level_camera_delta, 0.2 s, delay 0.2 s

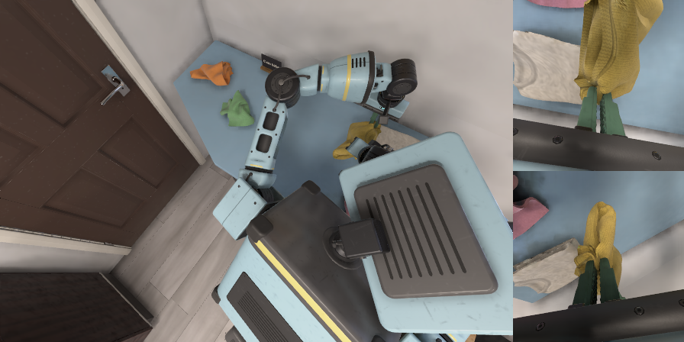R 260 740 369, 8 80 59, -76 -34 56, 6. L 328 740 471, 1 100 0, -81 1 59, 7. Base. Camera 1746, -10 92 38, 99 10 0

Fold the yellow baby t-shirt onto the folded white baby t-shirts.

R471500520501495500499 L468500524500495500498 B499485476
